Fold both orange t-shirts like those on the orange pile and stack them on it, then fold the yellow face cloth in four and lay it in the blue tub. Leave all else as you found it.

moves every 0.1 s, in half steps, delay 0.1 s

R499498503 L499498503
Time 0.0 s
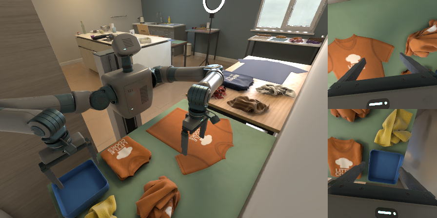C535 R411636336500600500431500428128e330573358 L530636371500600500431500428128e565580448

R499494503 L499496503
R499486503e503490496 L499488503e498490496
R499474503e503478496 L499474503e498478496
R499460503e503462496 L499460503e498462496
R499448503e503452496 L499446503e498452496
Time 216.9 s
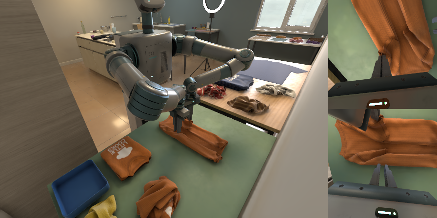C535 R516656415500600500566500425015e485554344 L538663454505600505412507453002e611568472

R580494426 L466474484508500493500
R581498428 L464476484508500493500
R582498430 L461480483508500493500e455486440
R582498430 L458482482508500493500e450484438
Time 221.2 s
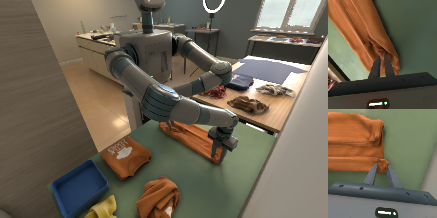C535 R565668376500600500566500425035e494560350 L507664436523594525416532457024e569572433

R468438520498498501500 L504450500498520508500e522466506
R455452530498494501500 L518460508496530514500e542466518
R438466545 L535466517496538518500
R426474557501492502500 L544472526496542518500
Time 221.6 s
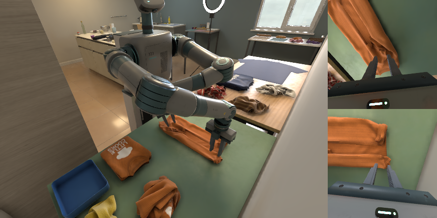C535 R560658378501600499567499426035e491551348 L507656435522595522411529464036e571567433

R413480566501492502500 L551476531496544518500
R407482572501492502500 L554480536496544518500
R405488575501494502500 L555484538497544520500
R410490577501494502500e484490493 L551488538496544518500
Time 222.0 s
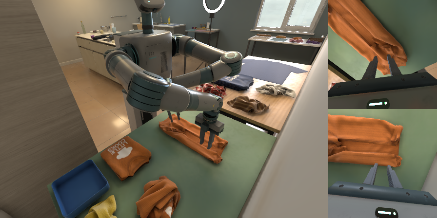C535 R548655388501600499570499429035e486548345 L514652439517597515403519486036e583562440

R415494574 L545492537495544516500
R423496572501496502500 L538496536496544514500
R427498570 L533500534497546511500
R430500568 L527502533496546509500
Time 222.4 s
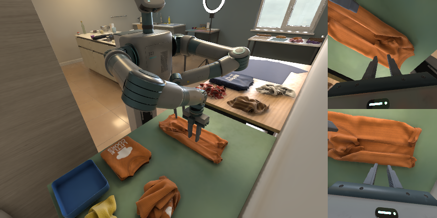C535 R534654399501600499572499431035e484547344 L522651445510599509401509510036e595560450

R431500570 L526504531496546509500
R433502569500500500500 L526506531496546509500
R434504571e526524513 L526508531496546509500
R434506571e532524517 L526510531496546509500
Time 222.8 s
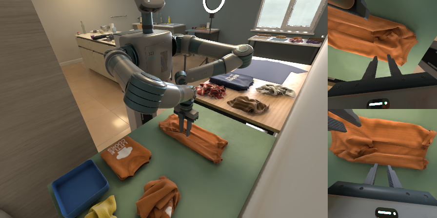C535 R524654410501600500572499431035e485549345 L526651450507600505406504534036e601559457

R437506571e537532518 L525514529495548507500
R438508571e540536523 L524516528497546506500
R446508564e537542521 L520516523497540506500e523498529
R457508551 L515514519498532505500
